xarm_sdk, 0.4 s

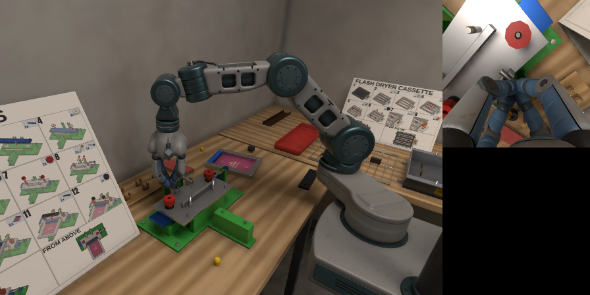R 569 203 107, 0 0 -100, 100 0 0, 0, tips 0 -7 157, 11 0 159, 0 7 157, -11 0 158. Base. Camera 79 683 551, 50 -75 -44, -82 -57 5
arm.set_servo_cartesian([569.1, 203.3, 106.9, 179.7, 0.1, 90.0])
arm.set_gripper_position(0)
arm.move_thumb(0.0, -6.9, 157.4)
arm.move_index(10.9, 0.0, 158.5)
arm.move_middle(0.0, 7.3, 157.5)
arm.move_ring(-11.1, 0.0, 158.0)
base.move(0.0, 0.0, 0.0)

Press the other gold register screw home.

arm.set_servo_cartesian([566.8, 158.9, 113.6, 180.1, 0.2, 90.1])
arm.move_thumb(0.0, 15.8, 142.3)
arm.move_index(-23.8, 0.0, 133.1)
arm.move_middle(0.0, -25.8, 133.1)
arm.move_ring(22.3, 0.0, 133.7)
